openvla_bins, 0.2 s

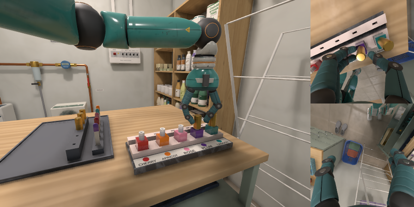R 347 -102 -160, 0 97 25, -70 -18 69, 126, tips 0 -75 146, 12 74 147, -12 74 147. L 134 44 405, 1 97 26, 100 2 -8, 28, tips 0 23 145, 12 -22 147, -12 -22 147. Base. Head 45 14. Camera 238, 0 -97 -25

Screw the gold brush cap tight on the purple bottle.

128 128 128 128 128 128 255 128 128 128 128 128 128 128 128 128 128 128 129 127 50 108 58 128 128 128 128 128 128 128 128 128 128 128 128 128 128
